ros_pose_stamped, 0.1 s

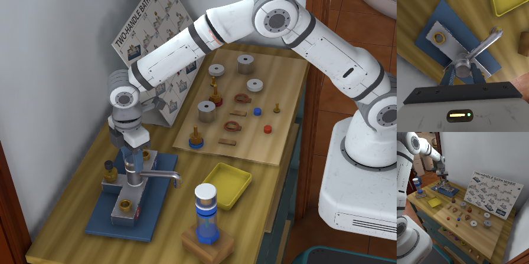R 625 246 118, 0 0 -100, -81 59 0, 39. Camera 106 1329 1230, 23 -72 -65, -96 -28 -3
pose: {position: {x: 0.6247, y: 0.2465, z: 0.1181}, orientation: {x: -0.455, y: 0.891, z: -0.001, w: 0.002}}
gripper: {position: 0.0393}

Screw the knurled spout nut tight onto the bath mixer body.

pose: {position: {x: 0.6237, y: 0.2468, z: 0.1178}, orientation: {x: -0.445, y: 0.896, z: -0.001, w: 0.001}}
gripper: {position: 0.0280}
